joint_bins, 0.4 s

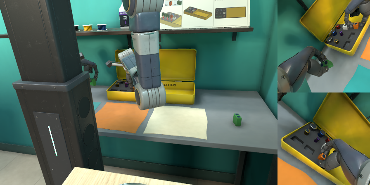R joints -37 -1 5 101 -20 -63 30, 432 -39 71, 7 0 -100, 99 10 7, 26, tips 14 26 124, 23 67 125, 6 67 125, -10 41 64, -21 40 57. L joints -1 1 16 106 26 -78 -42, 440 205 108, 4 -2 -100, -88 48 -4, 14, tips 15 -31 125, 24 -59 126, 6 -61 125, -10 -43 56, -22 -41 51. Torso joints 600. Base. Camera -551 -370 480, 88 27 -39, 26 -96 -6

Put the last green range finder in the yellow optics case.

130 129 129 148 129 108 123 76 129 126 128 128 129 128 128 130 128 128 127 129 127 128 129 128 128 128 128 128 128 128 0 128 128 128 128 128 128 128 128 128 128 128 128 128 128 128 128 128 128 128
